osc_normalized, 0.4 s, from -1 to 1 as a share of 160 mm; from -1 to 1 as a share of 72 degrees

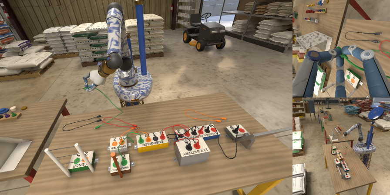R 348 -218 332, -26 -74 -62, 21 59 -78, 7, tips 0 -9 144, 12 3 145, -12 4 145. Base. Camera 1033 42 714, -80 8 -60, 15 99 -6

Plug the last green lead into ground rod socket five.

[-0.013, -0.008, 0.634, -0.013, 0.007, -0.092, 0.99, 0.000, 0.000, 0.000, 0.000, 0.000, 0.000, 0.000, 0.000, 0.000, 0.000, 0.000, 0.000]
